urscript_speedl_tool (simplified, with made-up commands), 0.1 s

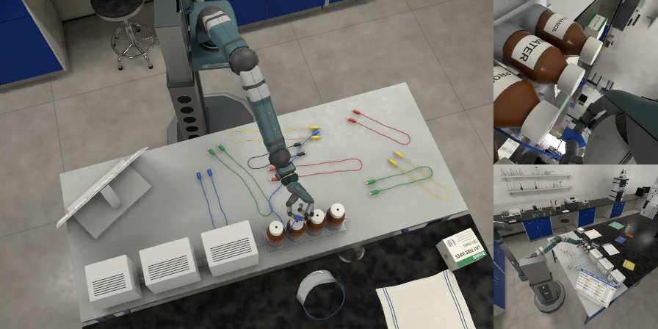R 132 1751 564, -24 31 -92, 97 3 -24, 2, tips 19 34 106, 19 57 108, 7 45 62. Base. Camera 1943, -3 91 41, 100 3 0

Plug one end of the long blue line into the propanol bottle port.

speedl(in_tool([0.005, 0.001, 0.003, -0.03, -0.06, 0.21]), a=5)
rq_move(254)
set_thumb([0.000, 0.000, 0.000])
set_index([0.000, 0.000, 0.000])
set_middle([0.000, 0.000, 0.000])
set_base([0.000, 0.000, 0.00])
